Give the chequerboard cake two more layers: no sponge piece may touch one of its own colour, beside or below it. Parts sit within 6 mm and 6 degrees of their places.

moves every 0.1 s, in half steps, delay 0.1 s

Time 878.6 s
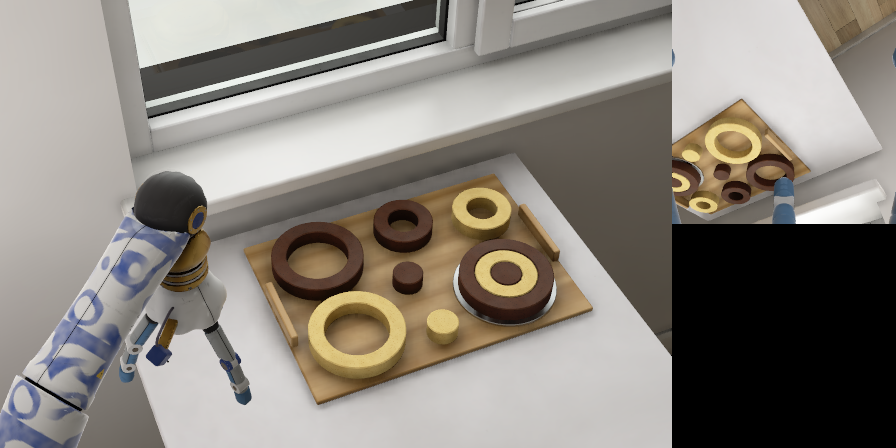C547 R452770454500600499426500567142t500418647i571541647m429541647e415749395

hold
R500494500
R500480500e500482500
R500466500e499464498
R500462500e498456497
R500470500e499466498
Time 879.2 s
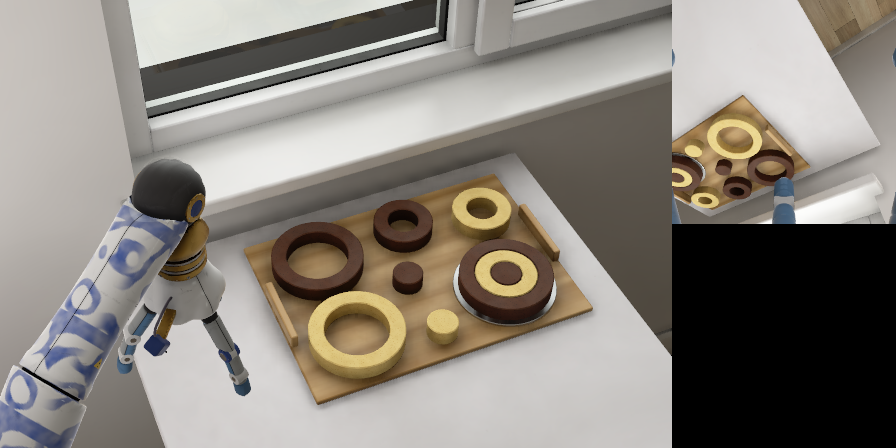C547 R452765454500600499426500567142t500418647i571541647m429541647e415746396

R500484500e499482498
hold
hold
hold
B503503498
B509510495
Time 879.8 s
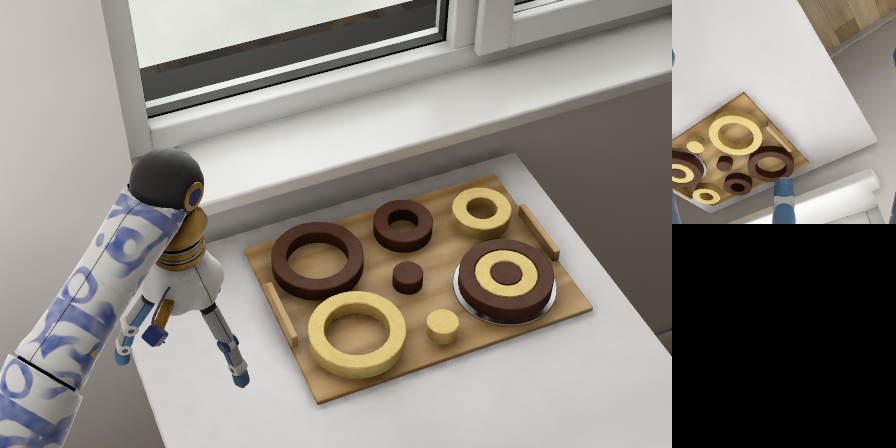C547 R452762454500600499426500567142t500418647i571541647m429541647e415741395

B515518491
B522526488
B528532484
B534539481
B538543479
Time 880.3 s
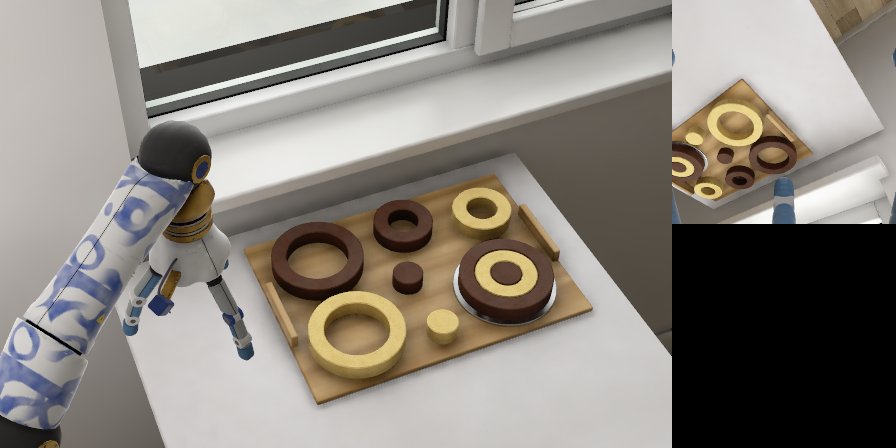C547 R454762469500600500429500571142t500418647i571541647m429541647e414741415

B541546477
B543549475
B543549475
B543549476
B541547478
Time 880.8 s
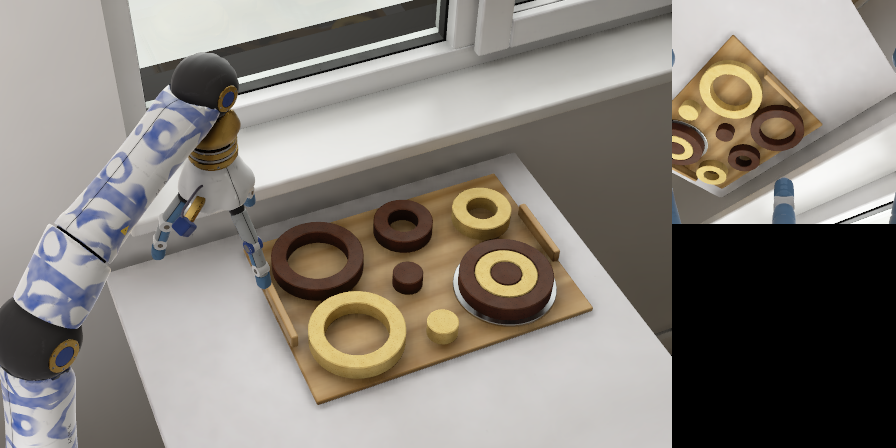C547 R460762499500600499436500577142t500418647i571541647m429541647e415741449

B537543479
B533538481
B529532484
B522525488
B515518491
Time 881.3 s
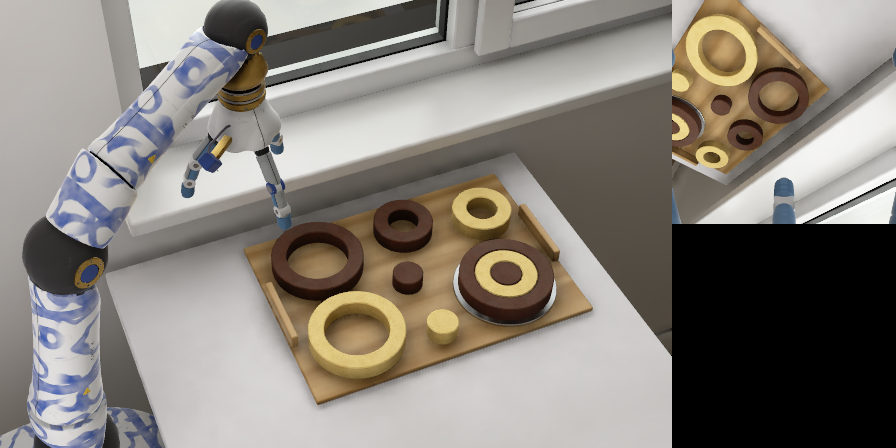C547 R466762521500600499441500581142t500418647i571541647m429541647e418741470

B508510495
hold
hold
hold
hold
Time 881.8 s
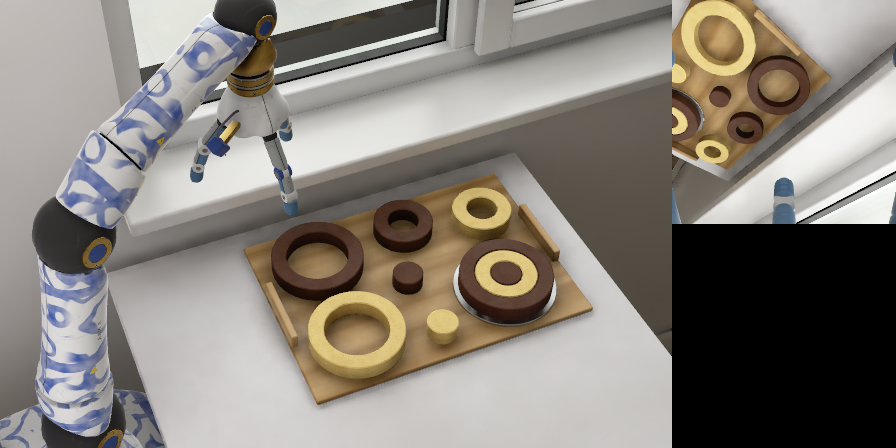C547 R468762526500600499443500582142t500418647i571541647m429541647e418741476

R500514500500504500500t500503500i498499500m502499500
R500532497500510500500t500508500i493496500m507496500
R500554497500516500500t500512500i490494500m510494500
R500574497500522500500t500510500i491495500m509495500
R502588496500528500500t500508500i491495500m509495500
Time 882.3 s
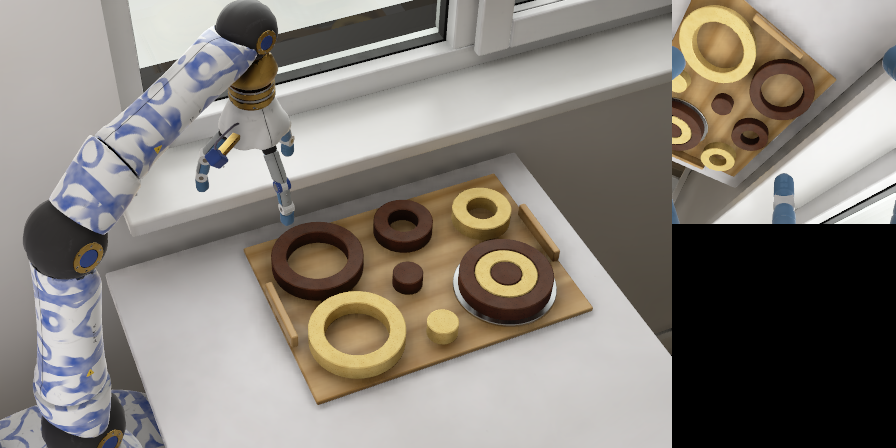C547 R468769526500600499449500586131t500426647i564537647m436537647e416740473

R501594494502530499500t500506500i491495500m509495500
R501596494502530499500t500505500i491495500m509495500
R501596494500530500500t500506500i491495500m509495500
R502594496500530500500t500507500i491495500m509495500
R502596496502530499500t500507500i491494500m509494500
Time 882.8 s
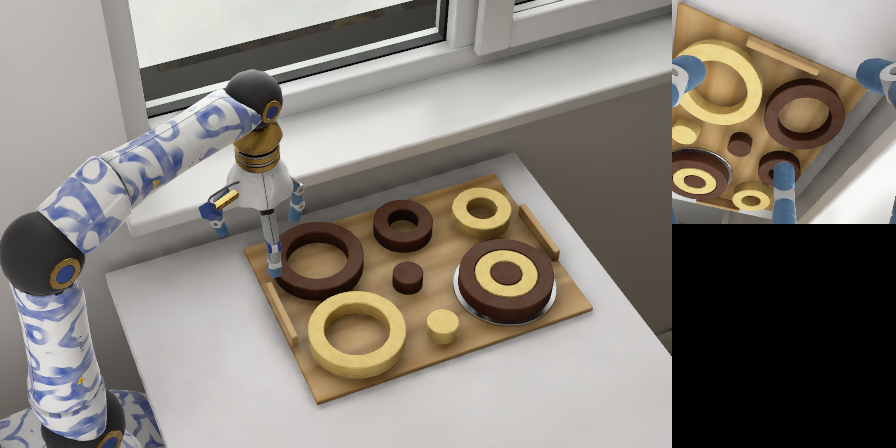C547 R468796524499600499475500597103t500437647i550529647m450529647e411740467

R501596494502530499500t500508500i490494500m509494500
R501594494502528499500t500508500i490494500m510494500
R502590496500526500500t500508500i491495500m509495500
R500578497500524500500t500508500i495497500m505498500
R500558497502520499500t500510500i497498500m503498500
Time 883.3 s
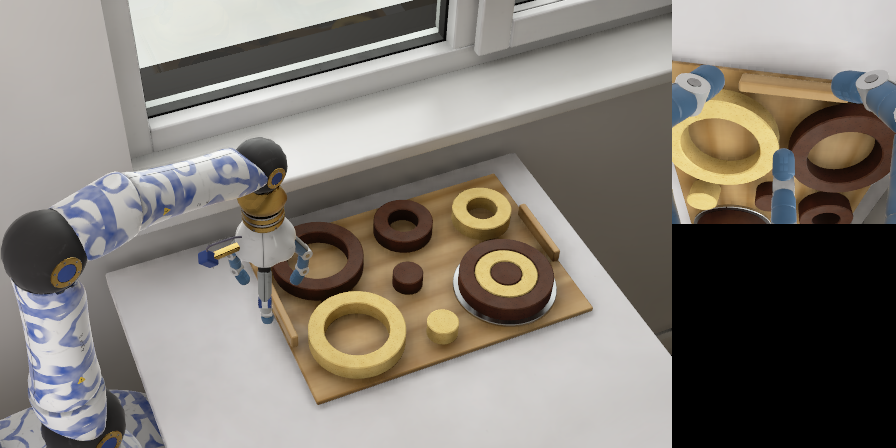C547 R469822523499600500502500600074t500450647i536521647m463521647e412740469

R500538497502512499500t500501499i496498499m504498499
R500518497500506500500t500504499i492496498m508495498
R500504500t500505500i500500499m501500500
Rt500504500i498499500m502499500
Rt500503500i504502501m496502501
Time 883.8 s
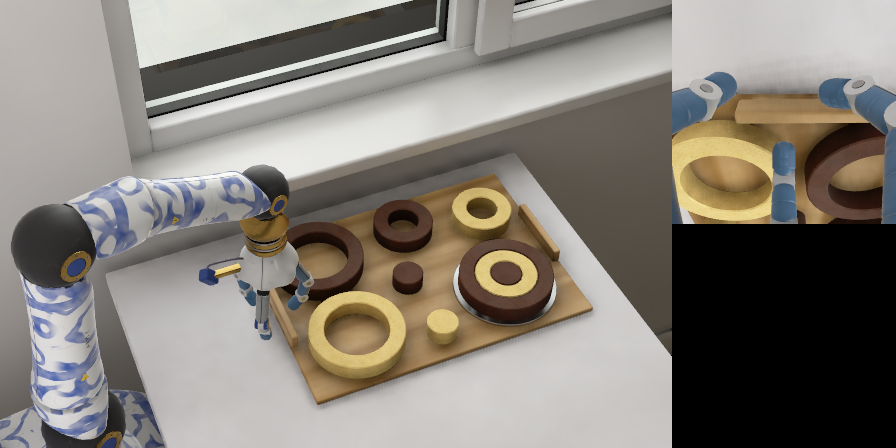C547 R469832523499600500513500599057t500458646i529517646m470517646e414740470

R500502500
R501514502
R504528502m499501500
R504538502
R500538500
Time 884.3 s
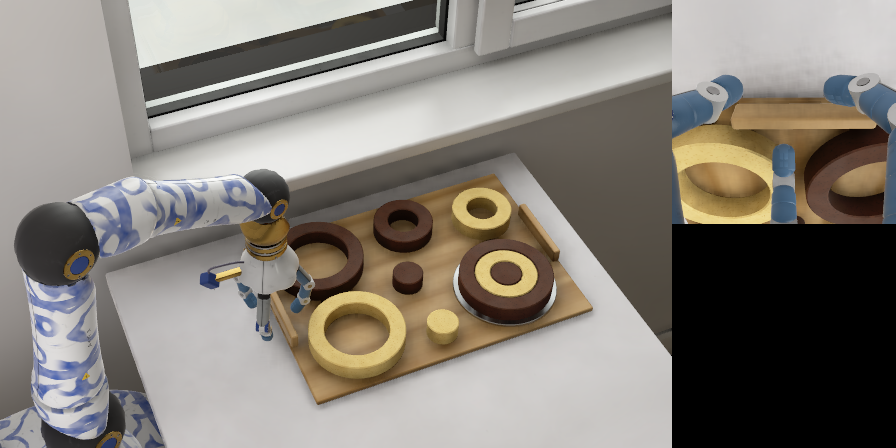C547 R469835523499600500513500599061t500461646i533519647m467519647e415740472

R490526497
R483510493
R469502487
R456500482
R441500475m506496499
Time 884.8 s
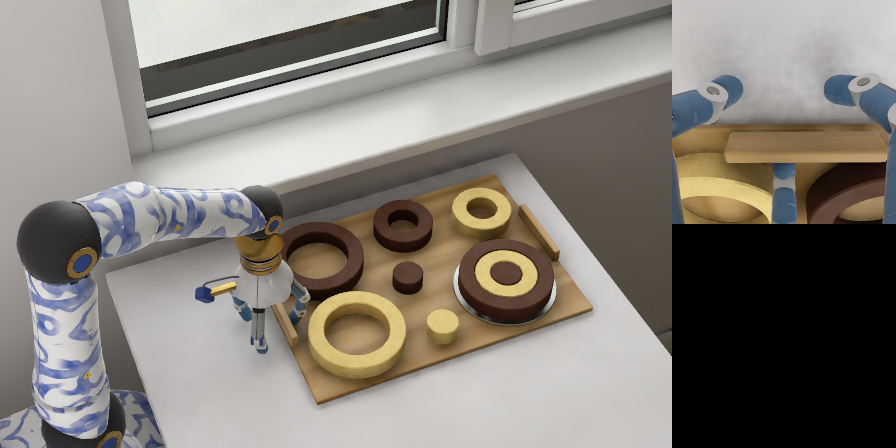C547 R466841522500600500513500599065t500461646i533519647m461523647e414740471

R431500470m508495499
R428500470m510494499
R428500470498500501500m510494498
R429500472m510494498
R433500471m510494498
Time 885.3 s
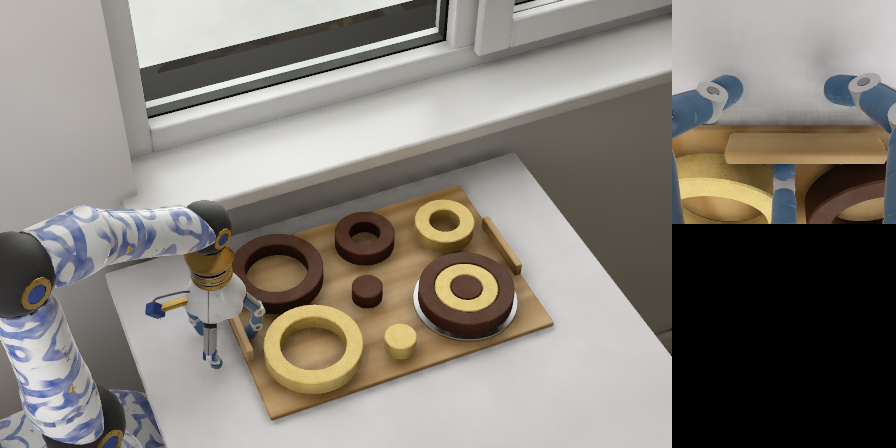C547 R448841515501600500513500599064t500461646i533519647m463521647e402740458

R447500476m509494498
R462500485m508495498
R481500494
hold
Rm505498499
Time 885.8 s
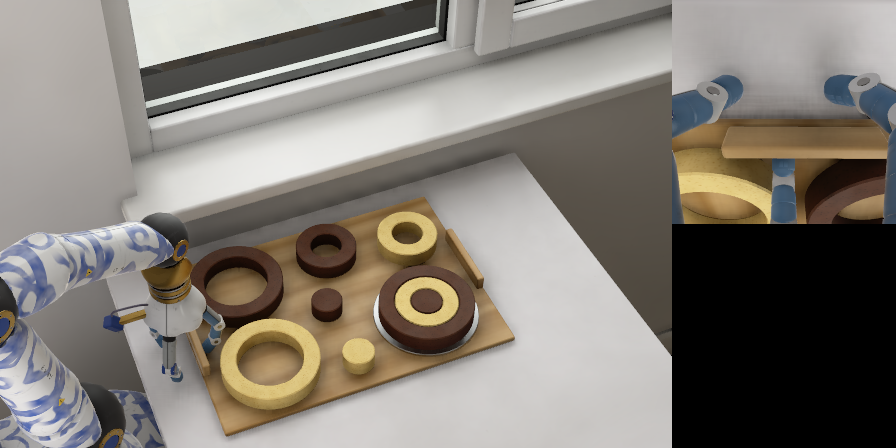C547 R436841509500600500513500599060t500461646i533519647m469518646e394743449

R499498498500500500500
Rm504498500
Rm504498500
R500496500
R500484500m504498499
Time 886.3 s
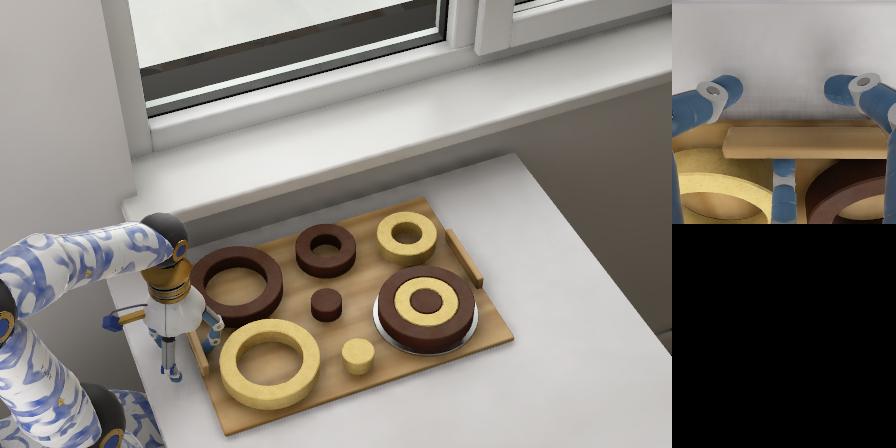C547 R436841509500600500513500599060t500461646i533519647m468518647e394743448

R503468500m503498499
R520450501
R544444501m502499499
R575460499m498501500
R598478497m496502501
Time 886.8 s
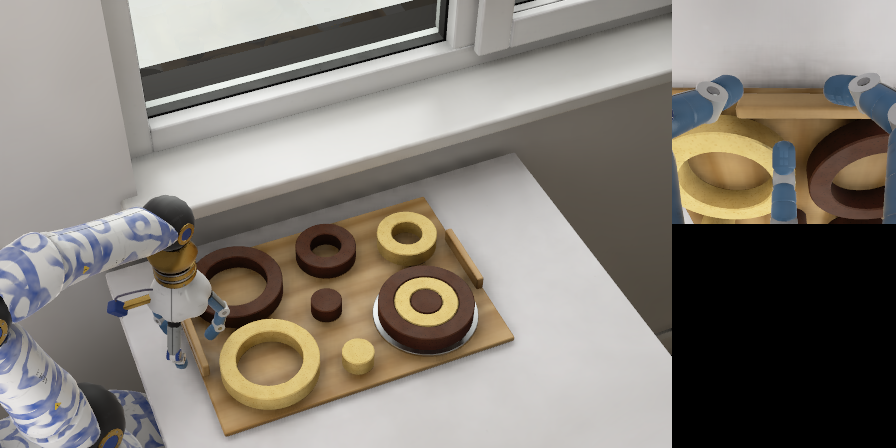C547 R440831509500600500513500599058t500461646i533519647m471517646e393743447

R607488499
R608490498
R610488496
R610488496
R607490496
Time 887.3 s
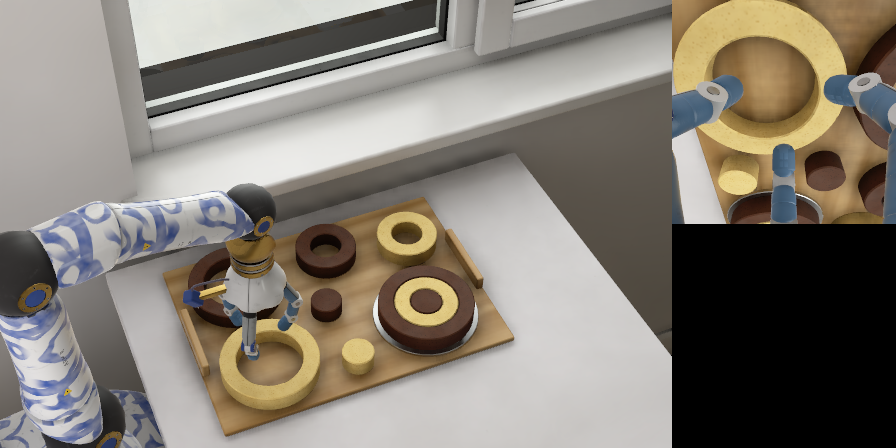C547 R468827509499600500513500599061t500461646i533519647m467519647e407740462

R607492496
R603498497
R595504497
R574506497
R549506497
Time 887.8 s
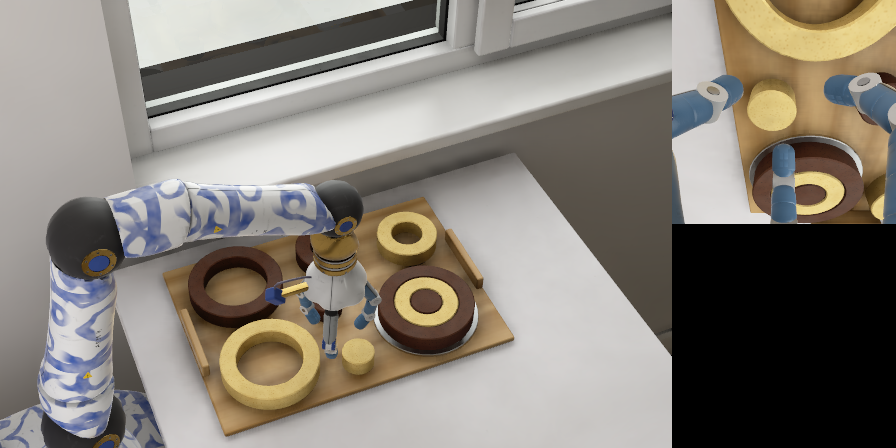C547 R496825508499600500513500599061t500461646i533519647m467519647e424742476

R523504498
hold
hold
hold
R500514500
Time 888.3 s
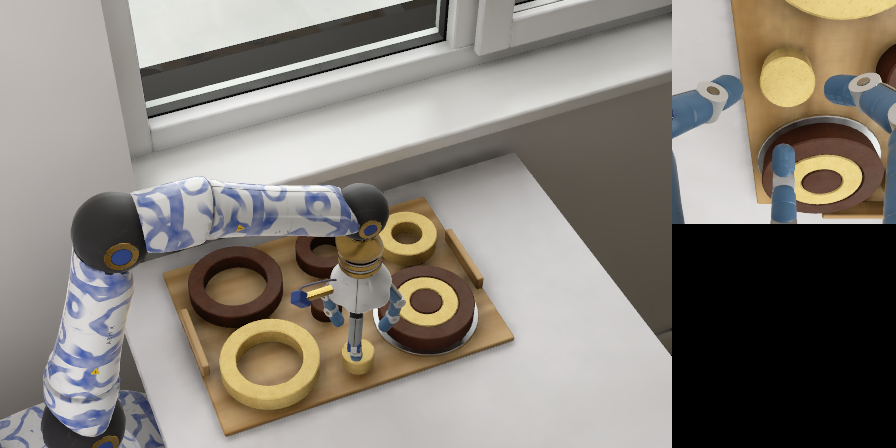C547 R502826508500600500513500599061t500461646i533519647m467519647e429743479

R500530500
R500542500
R500548500
R498542501
R498532501
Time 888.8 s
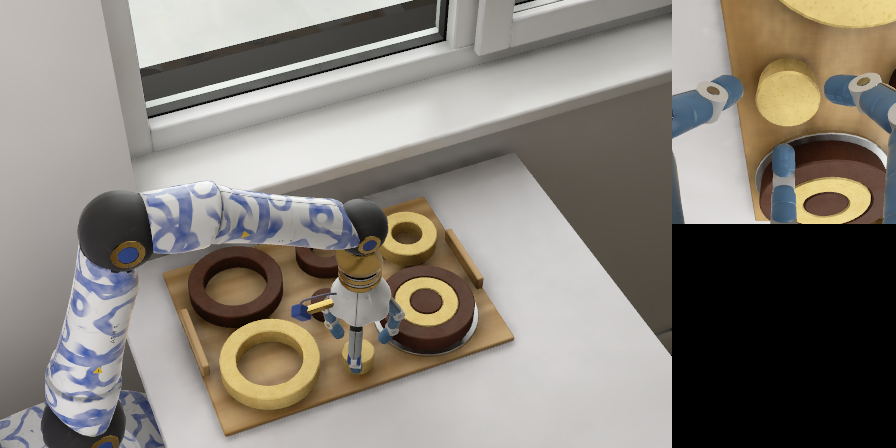C547 R503835508500600500513500599061t500461646i533519647m467519647e431744480

R500518500
hold
hold
hold
Rt500505500i495497500m505497500
Rt500511500i491495500m509495500
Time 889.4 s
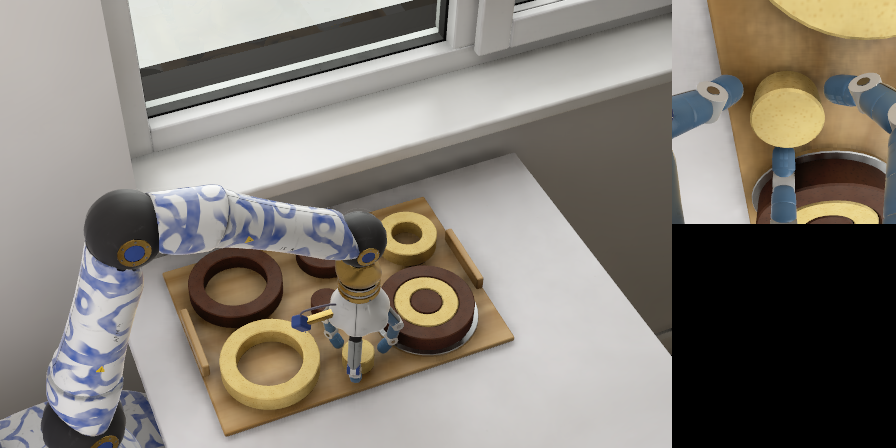C547 R502839508500600500513500599061t500461646i533519647m467519647e432745481

Rt500502500i496498499m504498499
Rt500506498i491495497m509495497
Rt500503500i499500500m501500500
Rt500503500i497499500m503499500
Rt500505499i493496498m507496498
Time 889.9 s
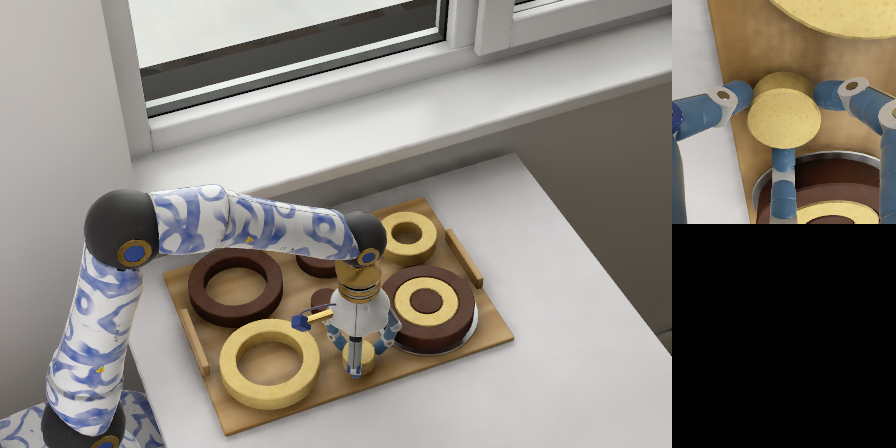C547 R502839508500600500513500599046t500469646i527515646m473515646e432745481

Ri491495497m509495497
R500492500t500505498i491495497m509495497
R500480500
R504462502
R511444509t500505499
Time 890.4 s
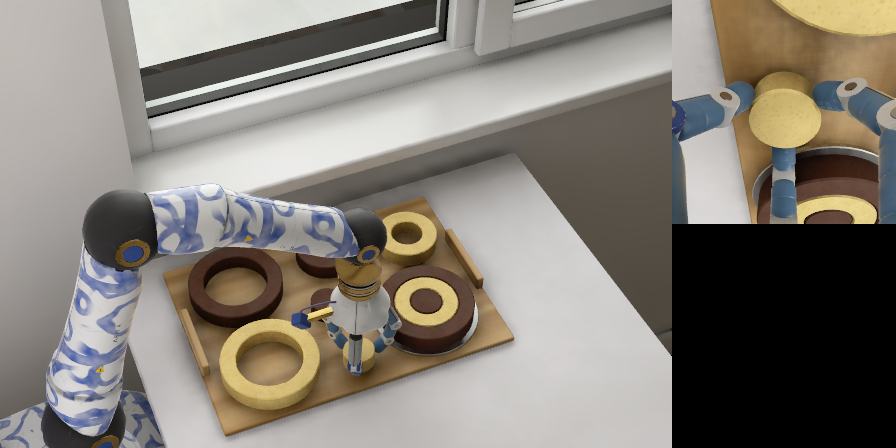C547 R502837508500600500513500599044t500470646i526515646m474515646e432744481

R529446524
R553468544
R570484558
R574488563
R568492560
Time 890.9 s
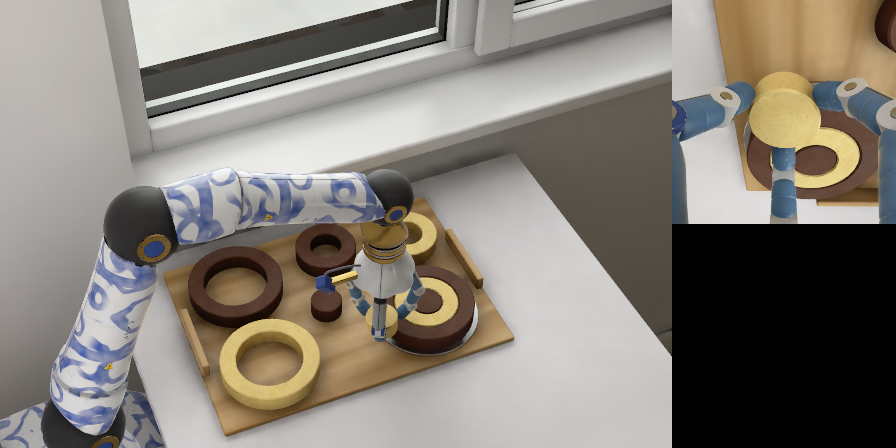C547 R513826517500600499513501599044t500470646i526515646m474515646e439748486

R564500553
R553506544502502499500
R536508531
R521506517502500499500
hold
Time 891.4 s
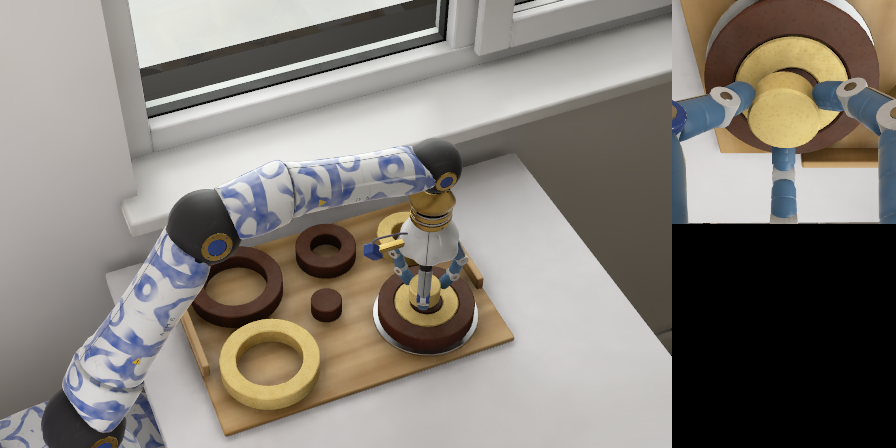C547 R528826530500600499514501599044t500470646i526515646m474515646e454760496

R501502502
hold
hold
R498508501
R496516505e494500509
